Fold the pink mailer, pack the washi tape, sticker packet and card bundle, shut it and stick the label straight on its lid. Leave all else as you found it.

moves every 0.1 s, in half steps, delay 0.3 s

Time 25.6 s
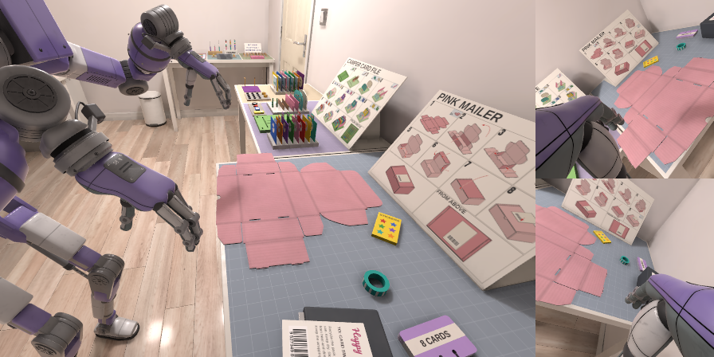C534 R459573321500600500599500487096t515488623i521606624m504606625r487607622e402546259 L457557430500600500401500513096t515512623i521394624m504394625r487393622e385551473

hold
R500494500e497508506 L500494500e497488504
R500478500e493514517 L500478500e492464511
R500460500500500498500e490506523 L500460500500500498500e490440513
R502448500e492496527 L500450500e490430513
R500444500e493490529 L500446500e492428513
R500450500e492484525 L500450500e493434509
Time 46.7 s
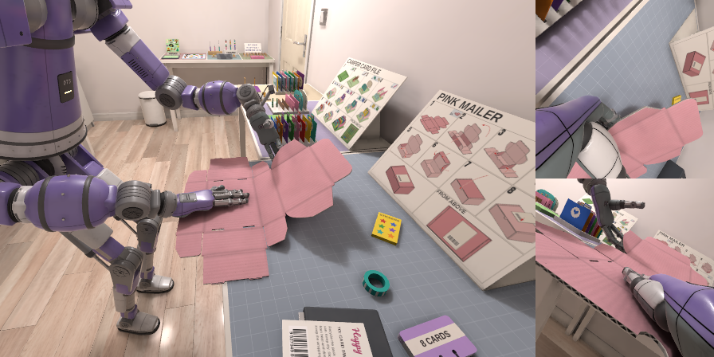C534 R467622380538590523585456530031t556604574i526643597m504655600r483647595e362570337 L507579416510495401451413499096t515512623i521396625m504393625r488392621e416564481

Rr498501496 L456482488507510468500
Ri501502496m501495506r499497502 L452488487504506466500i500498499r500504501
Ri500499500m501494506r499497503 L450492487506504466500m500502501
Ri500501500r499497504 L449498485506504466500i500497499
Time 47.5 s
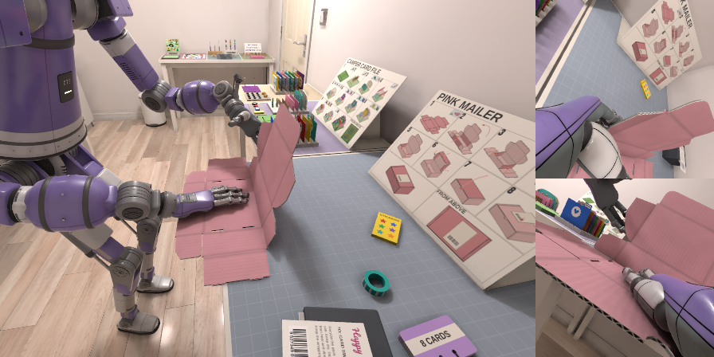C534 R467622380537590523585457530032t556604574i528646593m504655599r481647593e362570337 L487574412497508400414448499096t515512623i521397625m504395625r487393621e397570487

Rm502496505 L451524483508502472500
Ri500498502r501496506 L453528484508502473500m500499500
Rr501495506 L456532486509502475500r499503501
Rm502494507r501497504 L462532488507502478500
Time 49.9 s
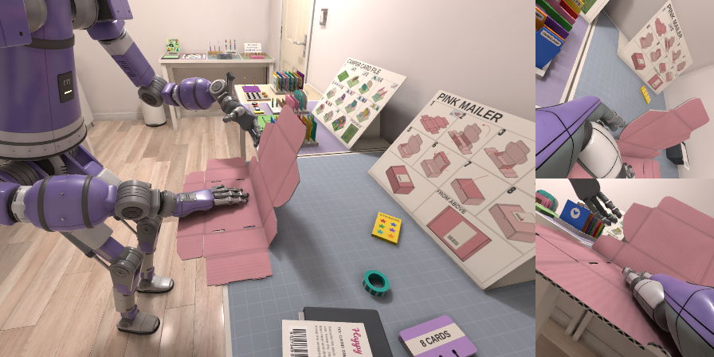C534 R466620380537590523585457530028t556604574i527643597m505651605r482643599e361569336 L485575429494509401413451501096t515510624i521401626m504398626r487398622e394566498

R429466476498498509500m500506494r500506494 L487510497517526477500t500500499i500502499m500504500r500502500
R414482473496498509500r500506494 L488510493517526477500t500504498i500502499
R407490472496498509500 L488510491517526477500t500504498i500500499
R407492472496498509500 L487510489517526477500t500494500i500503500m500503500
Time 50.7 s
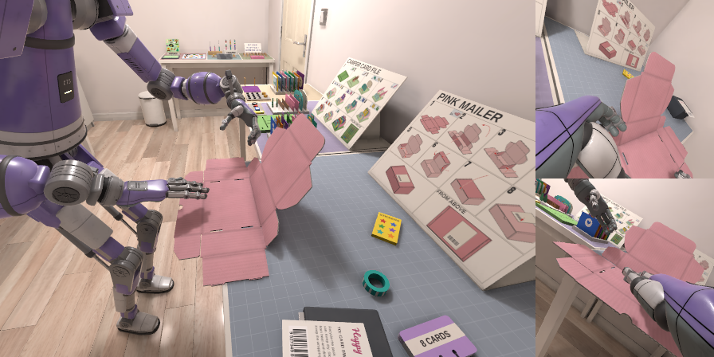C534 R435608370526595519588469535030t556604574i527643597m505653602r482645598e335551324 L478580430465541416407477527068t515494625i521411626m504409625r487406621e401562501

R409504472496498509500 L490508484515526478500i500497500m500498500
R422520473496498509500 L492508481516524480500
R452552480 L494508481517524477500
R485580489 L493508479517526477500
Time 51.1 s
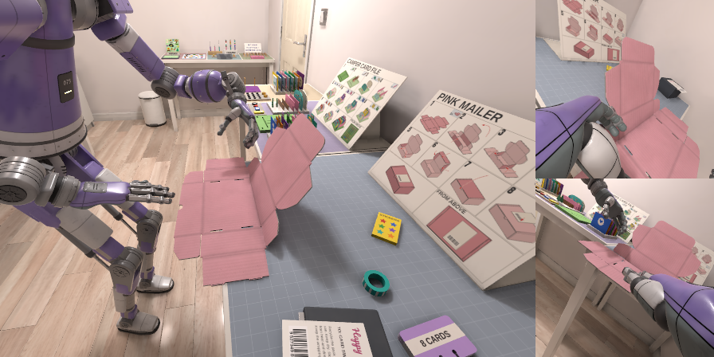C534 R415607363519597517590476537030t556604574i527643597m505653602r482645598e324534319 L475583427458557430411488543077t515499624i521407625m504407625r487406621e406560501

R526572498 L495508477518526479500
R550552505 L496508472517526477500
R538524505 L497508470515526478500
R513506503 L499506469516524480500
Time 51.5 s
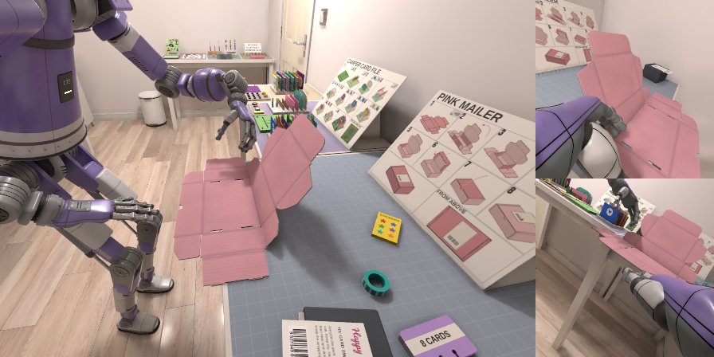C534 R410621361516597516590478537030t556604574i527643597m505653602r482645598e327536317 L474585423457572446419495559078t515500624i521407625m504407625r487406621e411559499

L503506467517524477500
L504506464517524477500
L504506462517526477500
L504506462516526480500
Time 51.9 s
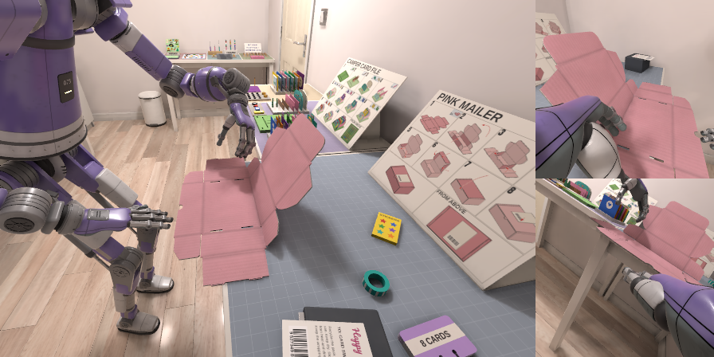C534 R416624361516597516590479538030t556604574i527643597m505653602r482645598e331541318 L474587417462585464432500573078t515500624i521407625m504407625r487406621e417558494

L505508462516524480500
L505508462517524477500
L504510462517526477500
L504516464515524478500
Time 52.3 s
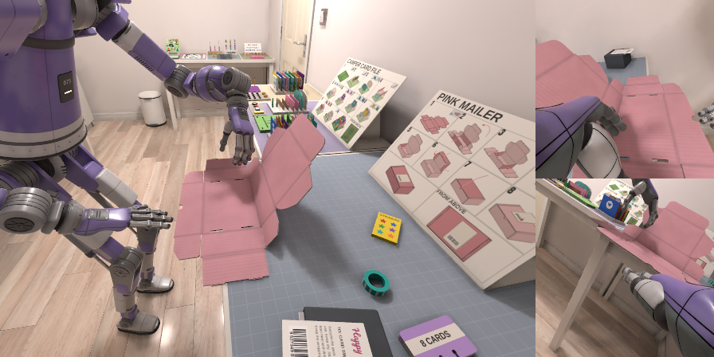C534 R416624361516597516590479538030t556604574i527643597m505653602r482645598e331541318 L475589410471594482447499585078t515500624i521407625m504407625r487406621e423556488

L503536467514520480500
L502550475511516485500
L501536487506510492500
hold
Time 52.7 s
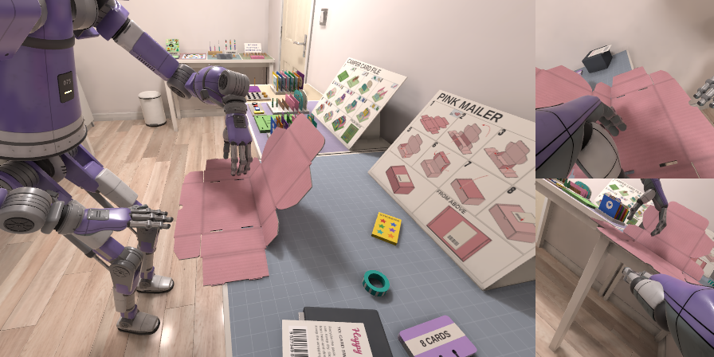C534 R416624361516597516590479537030t556604574i527643597m505653602r482645598e331541318 L476594402485599498463496593078t515500624i521407625m504407625r487406621e428555481

hold
hold
R522500497500498500500 L494522493500498500500
R542496496 L492542485
R546488495 L495542489500498500500
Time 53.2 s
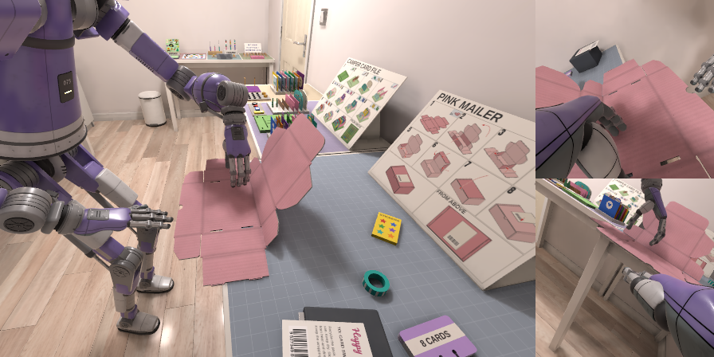C534 R416624361516597516590479537030t556604574i527643597m505653602r482645598e331541318 L477598401488599502467494594078t515500624i521407625m504407625r487406621e428556478

R538478497500498500500e518510496 L497528497
R522464499e503500497 L497526503
R512454499e491490498 Lm500495503
R515452501m499502497e493490497 Lm500494503
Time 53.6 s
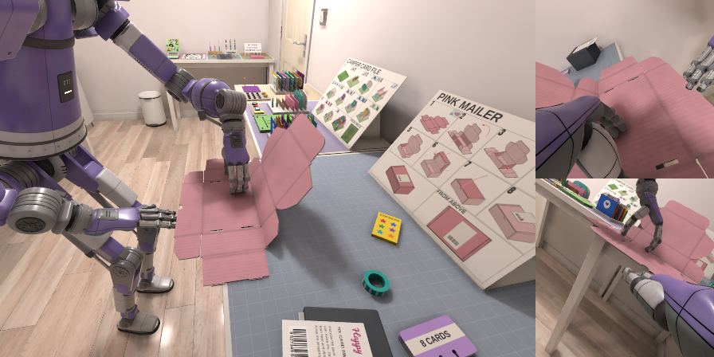C534 R423622361516597516590479539030t556604574i527643597m505653602r482645598e337544316 L476604398490599500466496594075t515500624i521407625m504411623r487406621e426558477

R521452503r500501499e499496496 Lm499493503
R530456505e508506498 Lm499491503
R539460507r500500499e518514500 Lm499490504
R547470510m500505494r500499500 L495524505m500489504
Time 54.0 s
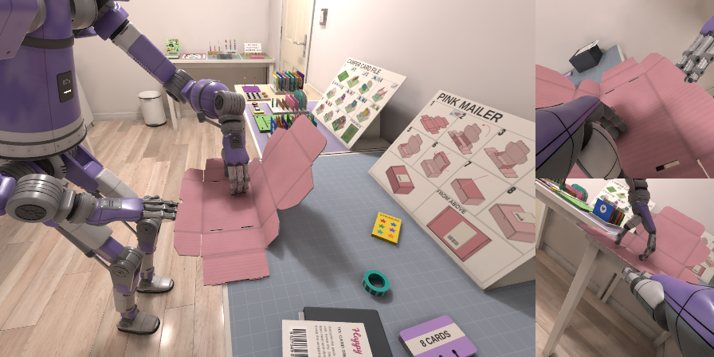C534 R426613361515597516590480539027t556604574i527643597m504649607r482644599e335543315 L476604398491600499465498594075t515500624i521407625m504412623r487406621e426558477

R552480511r500502498 Lm500489504
R552492511m503508492r500503497 Lm501488503
R552502511m503509491r500503496 Lm501488503
R545508508m503509490r500501498 Lm501487503
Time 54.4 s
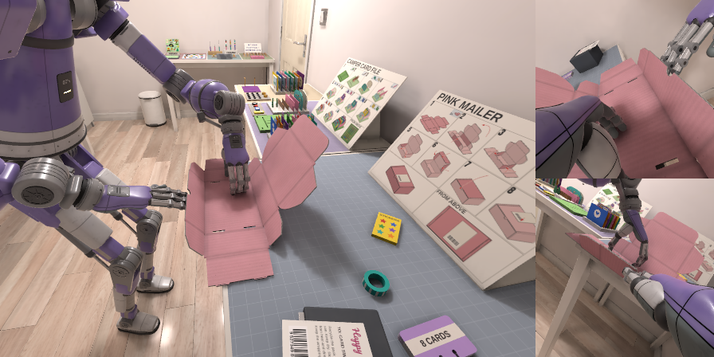C534 R434606362515598516590480539026t556604574i527643597m502647608r482642600e341547316 L477604398492600498465499594076t515500624i521407625m503410624r487406621e425558477

R532508505m502509490r501500500
R500488498497500505500m500507492r500499501 Lm501486503
R473462492496500511500m500505493 Lm501485502
R479446490492500518500m499504494
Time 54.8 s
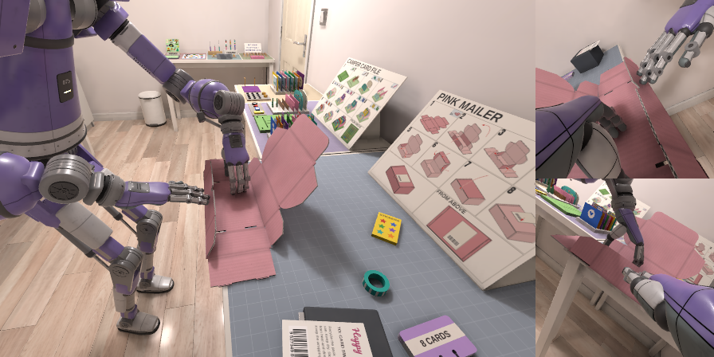C534 R443607364516597517590478539030t556604574i527643597m506654601r482646596e348552317 L477604398492600498465499594076t515500624i521407625m503410625r487406621e425558477

R503438493489500525500 Lm501484502
R521436493488500529500m499503496
R529440493488500529500m499498502 Lm502484501
R537442493488500529500m499497505
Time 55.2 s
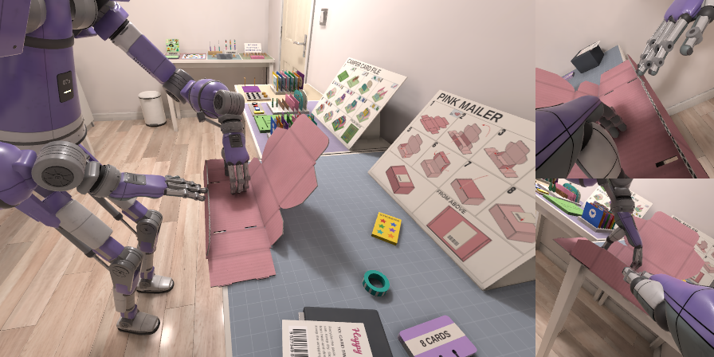C534 R439598363507599512591489539032t556604574i527643597m506658596r482644597e350550312 L476603398492600498465499594076t515500624i521407625m504409625r487406621e425558477

R541450491490500527500m499495506 Lm501483501
R529468493493500516500 Lm501483501
R512488497497500505500 Lm501482501
R501500498
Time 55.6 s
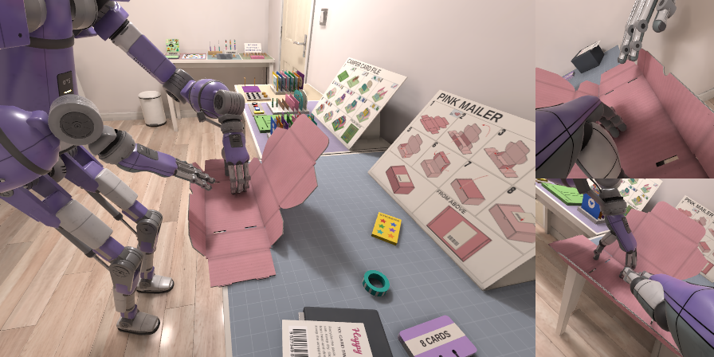C534 R445585361486599504591512539031t556604574i527643597m504656598r482644597e374550307 L477603399492600498465499594077t515500624i521407625m504409625r487406621e425558478

hold
Lm500482500
Rt514491503i499498502m500499501 Lm500481500
Rt529464517i497494505m500496502r501498502
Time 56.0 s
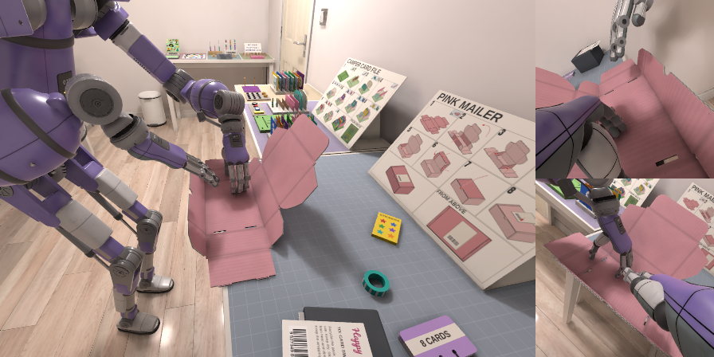C534 R447582361481598501591517539030t556604574i527643597m504654601r482644597e377550307 L477603399492600498465499594077t515500624i521407625m504409625r487406621e425558478

Rt522430533i495490508m500486506r503494504
Rt487405537i496490507m500482505r504492505
Rt443402519i497493505m500484503r504492503
Rt436431500m500492500r502496501 Lm501481500
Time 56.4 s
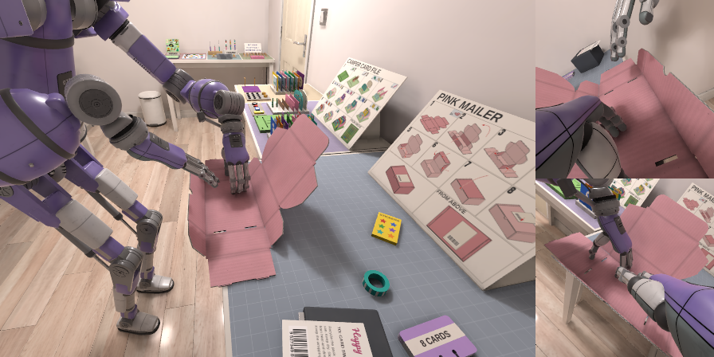C534 R447582361481598501591517539047t578582585i525639601m504650604r483643599e377550307 L476604399492600498465499594077t515500624i521407625m504408625r487406621e425558478

Rt460464490r501496501
Rt484485491r501497501
Rt495494494
R504500499500498502500t497501500i500496503m500497503r500496503
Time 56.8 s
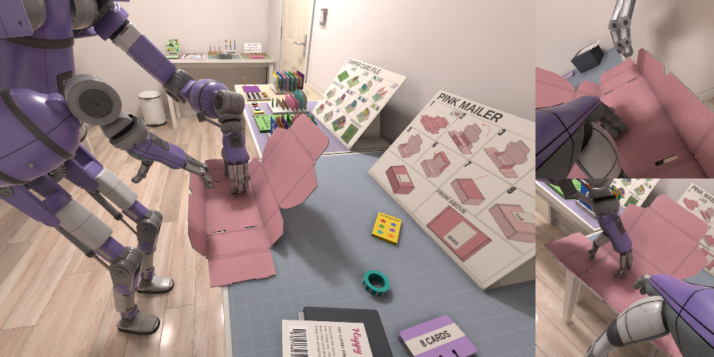C534 R447582361481598501591517539096t525473613i521630607m504631608r487634603e377550307 L476604399492600498465499594077t515500624i521407625m504408625r487406621e425558478

R514500499499488504500t498503501i500497502m500498501r500496504
R526498496496480507500t499508505i500495503m500497501r500494506
R532498495494476510500t500503503i500496504m500495504r500497503 Lm500481501
R532498495496474509500t500504504r500494504
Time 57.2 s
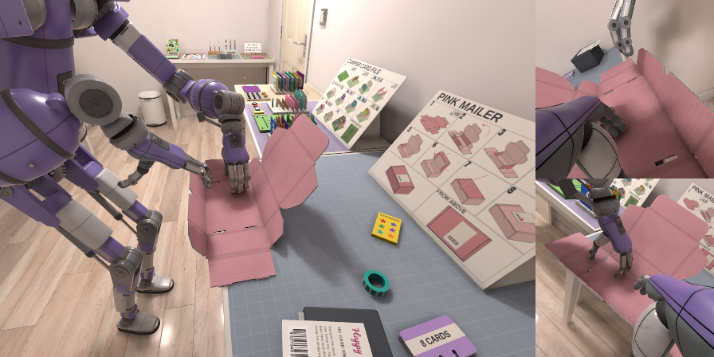C534 R447582361480598501590518540096t516465608i521628609m504629610r488629606e379549307 L476604399492600498465499594077t515500624i521407625m504408625r487406621e425558478

R532498497496474509500t500500502i500496504m500496504r500494504
R530498497496476509500t500504503i500494504m500495504r500495504
R528500496496478507500t500507505i500493505m500495504r500495503
R524502497497480507500t500509505i500494504m500493505r500495503
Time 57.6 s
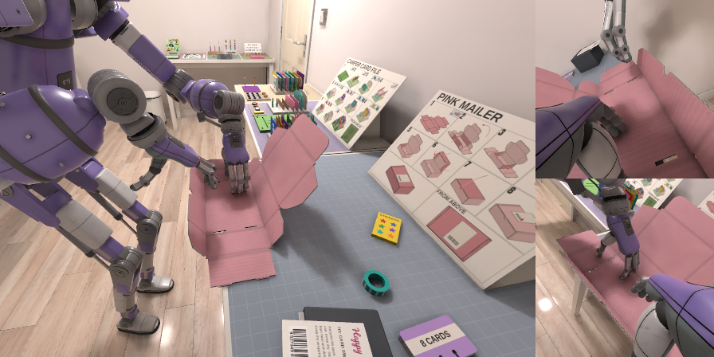C534 R453581360474596493579525556096t515471613i521623613m504624613r488623611e390548308 L476604399492600498465499594077t515500624i521407625m504408625r487406621e425558478

R522506499497482505500t500508505i500494504r500495503
R518510500497486505500t500506503i500494503m500493504r500496503
R515512503499492502500t500506503i500494503m500495503r500496503
R513514501499494502500t500506503i500495503m500493504r500494504
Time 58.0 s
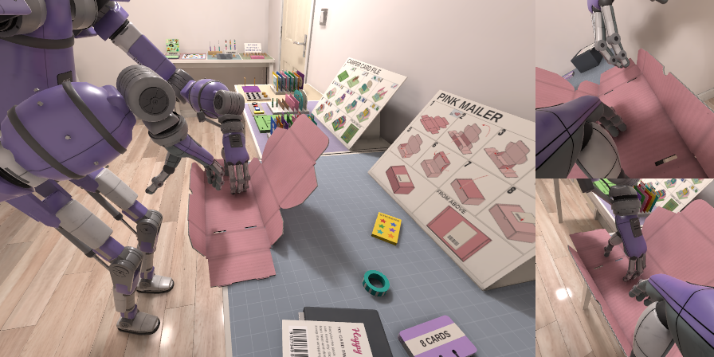C534 R458581359471595486567531567096t515479618i521615619m504617619r488616616e399548310 L476604399492600498465499594077t515500624i521407625m504408625r487406621e425558478

R511516502
R509518504500498500500t500505502i500496502m500494502r500495502
R507520504t500505501i500495502m500495501r500494501
R505522503t500504501i500493502m500494501r500492501
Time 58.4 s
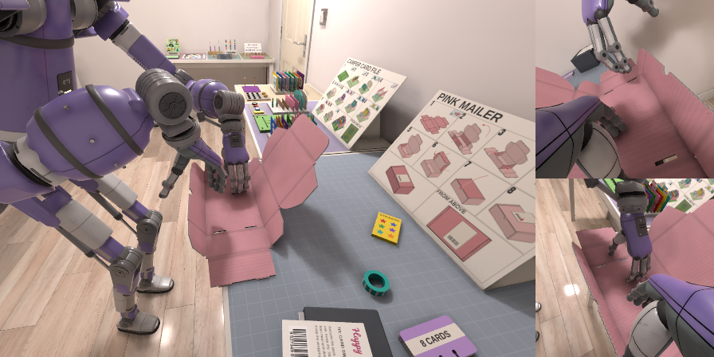C534 R461583360470594482562534571096t515486622i521609623m504610624r488610620e402549312 L476604399492600498465499594077t515500624i521407625m504408625r487406621e425558478

R505522503t500504501i500491502m500494501
R507522504t500507500m500494500r499495500 Lm501481500
R507520504t500506500i501495500m500495500r499496500
R505518505t500505500m500495500r500496500
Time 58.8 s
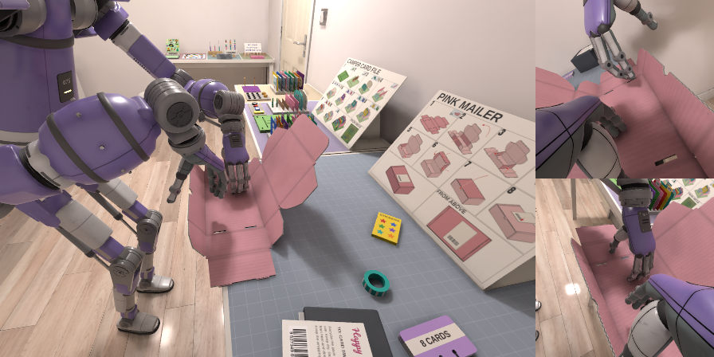C534 R462587361470594482562534571096t515492624i521602625m504603625r488602622e402550314 L476604399492600498465499594077t515500624i521407625m504408625r487406621e425558478

R505512503t500503500i500497499m500495500r500495500
Rt500508501i500498500m500498500 Lm501481501
R501502498t500515501i500494501m500497500r500498500
Rt500499500i500499500m500499500
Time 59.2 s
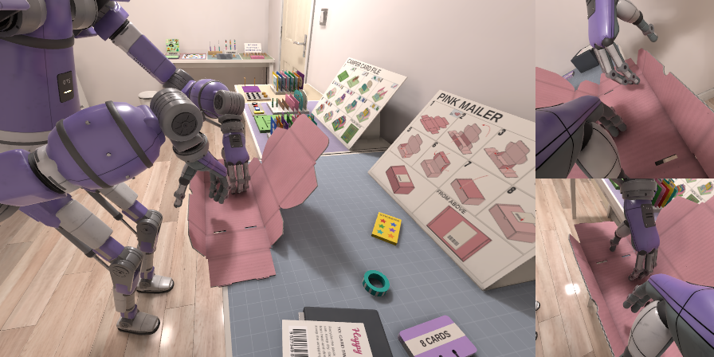C534 R462591362470594482562534571081t515499624i521595626m504596625r487596622e402551315 L476604399492600498465499594077t515500624i521407625m504408625r487406621e425558478

R503506497i500501500
R503524497
R506540499 Lm500481501
R515534501
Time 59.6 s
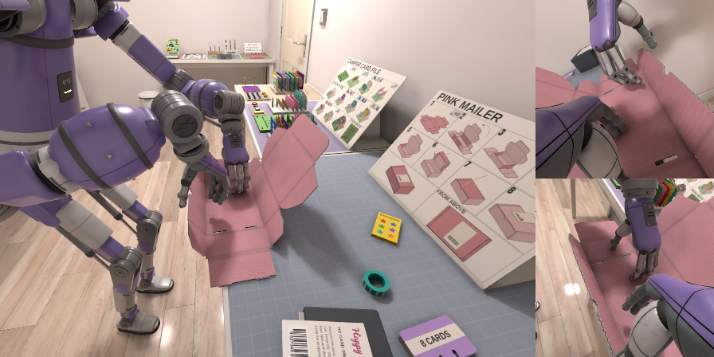C534 R462591362470594482562534571071t515506625i521591626m504593625r487593622e402552315 L476604399492600498465499594077t515500624i521407625m504408625r487406621e425558478

R524520505
R530510505
R530506503t499503500
R523514503
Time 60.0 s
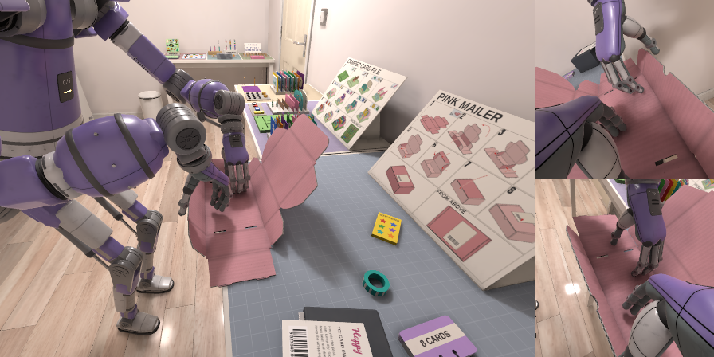C534 R464598362470594482562534571078t515500624i521593626m504593625r487593622e403553318 L476604399492600498465499594077t515500624i521407625m504408625r487406621e425558478

R515520501t498506501
R508524500t497506501
R506526499
R503526497t498506501m499503501
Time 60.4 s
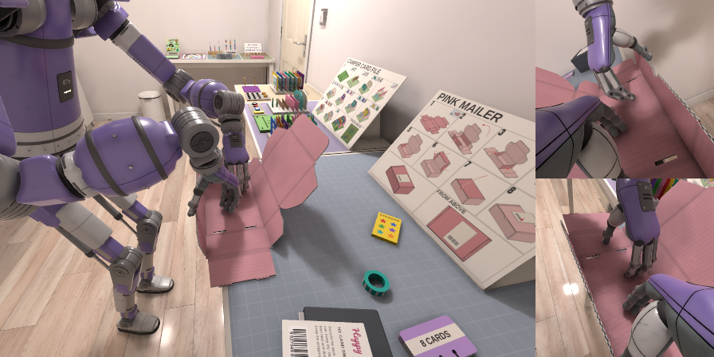C534 R469599364470594482562534571081t517497624i521593626m504593625r487593622e406554320 L476604399492600498465499594077t515500624i521407625m504408625r487406621e425558478

Rt499505500i499503499m499505501r500503500 Lm501482500
Ri499505499m498507501
Ri499506499m498509501r500505500 Lm502482500
R499520494i499506499m498510501
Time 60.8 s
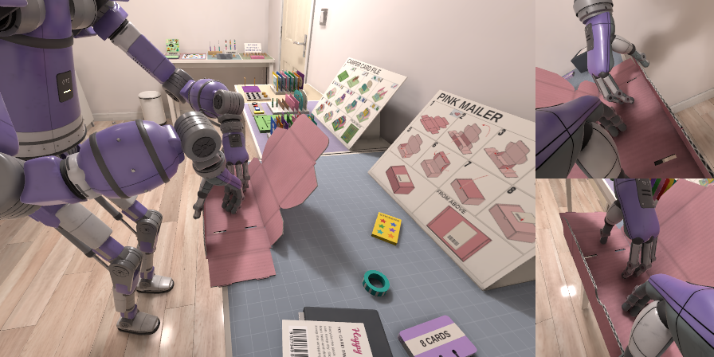C534 R470601364472595483562531572073t514501625i522589626m505588625r488591622e406554321 L476604399492600498465499593078t515500624i521407625m503407625r487406621e425558478

R498510492496500507500t500502500i499507499m498511501r500506499
R498500492496498507500t500501501m498512501r500506499
R496502493m498511501r500505500
R494506493t500499500i500499500r500500501
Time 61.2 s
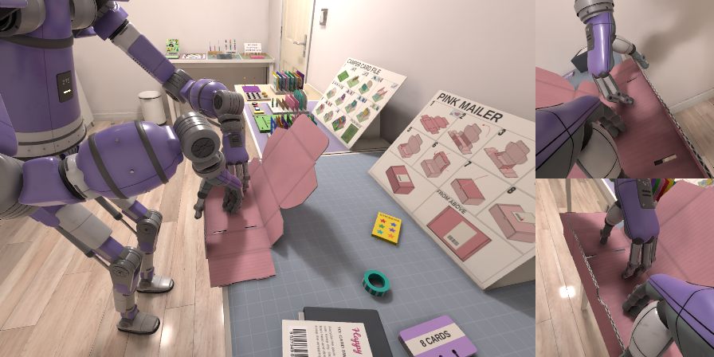C534 R470601364472595483562531572072t514503624i521592625m505589625r488591622e405554320 L476604399492600498464499593078t515500624i521407625m504407625r487406621e425558478

R497518495i500497501m498509500r500497500
R499526496t499499499m499507500r500497500 Lm501482501
R499526496t499499500
Rt499500500i501499500
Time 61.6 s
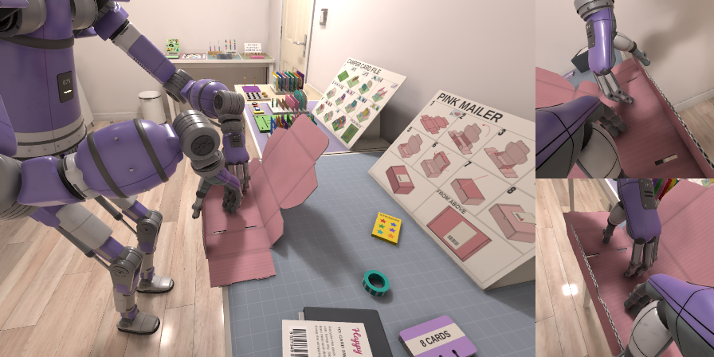C534 R469600363471594482561532572077t515503625i520596624m503594625r488596622e405554320 L476604399492600498464499593077t515500624i521407625m504407625r487406621e425558478

hold
R496524493m500510502
Rt499502500m500511502 L496522499
L493504506506496509500m501483501
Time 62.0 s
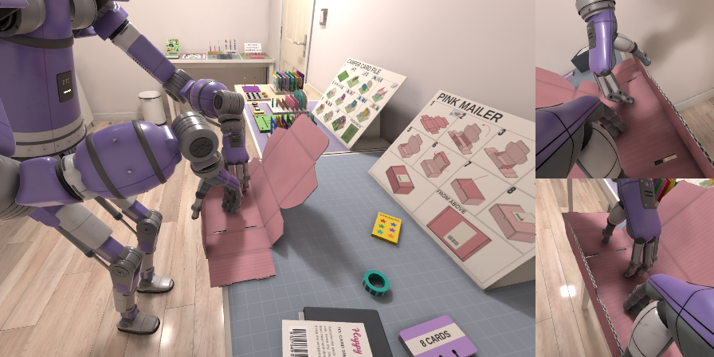C534 R470601364473595483562531572078t515499624i521593625m504591624r488593621e405554320 L476604399492600498464499593078t515500624i521407625m504407625r487406621e425558478

Rt499503500m500512502 L493486512506490509500
Rm499513502 L496480519503478505500m501492500
Rt498503501 L496482526499468502500m500508500
Rt498502501i500500501m499514502 L494490528497464503500m499513500
L495494530498464500500m499513499
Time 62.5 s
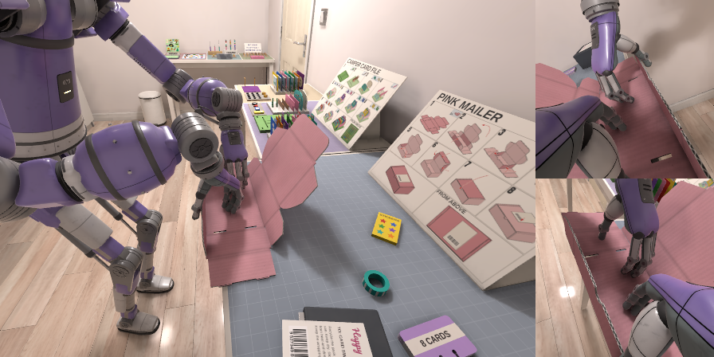C534 R470601364473595483562530572076t516501624i522593625m505591624r488593622e405554320 L475601402489599499456496590086t515500624i521407625m505391626r487406621e424558481

Rm499514502 L495496530498464500500m499508499
Rm498515502 L494496528496462501500
Ri499500500 L494496528496462499500
Rt499501500i499502499m499507501r500498500 L492498528496462499500
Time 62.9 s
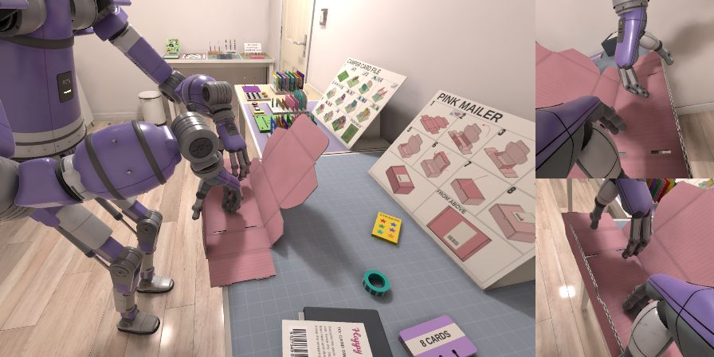C534 R470600364473595483562530572077t515500625i522593626m505591625r488594622e405554320 L473599408490599493433498574078t515500624i521407625m504406625r487406621e416562487

Rm499502501r500494500 L490498527496464499500
Rt500501500m499500500 L490500529496464499500
Rt500501500 L490500527495464497500
L488500527495462497500
